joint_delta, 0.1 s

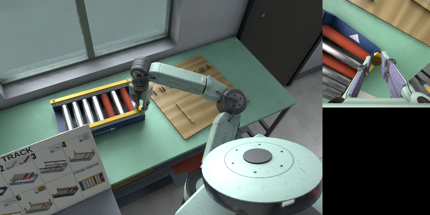R joints 69 114 -75 101 -63 99 111, 674 -99 101, 0 0 -100, -96 -30 0, 25. Torso joints 605. Base. Camera 132 343 1083, 40 -42 -81, -67 -74 5

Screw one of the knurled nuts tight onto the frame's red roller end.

R501506497497504497571489 B500500500
